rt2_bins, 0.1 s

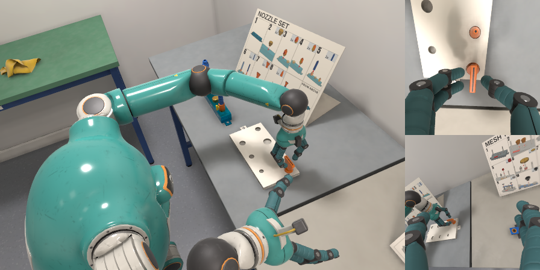R 387 -320 329, 83 25 -50, 2 -91 -42, 126, tips 0 -75 146, 12 74 147, -12 74 147. L 552 -17 69, 0 0 -100, 100 0 0, 24, tips 0 21 146, 12 -20 147, -12 -21 146. Base. Camera 175 -558 885, 15 68 -72, 92 -36 -14

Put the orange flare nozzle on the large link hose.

0 128 128 128 128 128 128 0 128 128 128 128 128 128 128 128 128 129 128 124 128 128 128 220 128 125 128 128 130 128 128 130 128 128 128 128
